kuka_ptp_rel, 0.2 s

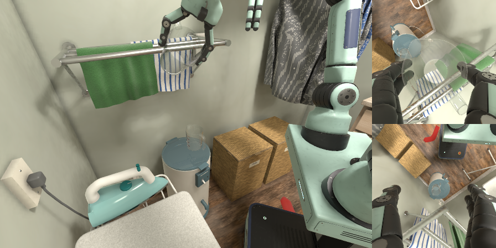R joints -16 4 1 68 -81 147 -141, 432 -310 1389, 0 0 -100, 0 100 0, 152, tips 0 -92 177, 15 90 178, -15 90 178. L joints -6 19 37 79 -63 80 -138, 637 52 1339, 54 -17 -82, 80 40 44, 106, tips 0 67 177, 15 -61 179, -15 -62 178. Torso joints 512. Camera 423 614 1425, 30 -79 -53, -94 -33 -4

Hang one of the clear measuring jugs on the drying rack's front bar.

L: PTP_REL {A1 -0.87, A2 2.83, A3 -0.44, A4 -1.18, A5 -0.76, A6 -1.15, A7 1.10}
L: GRIP(91.5)
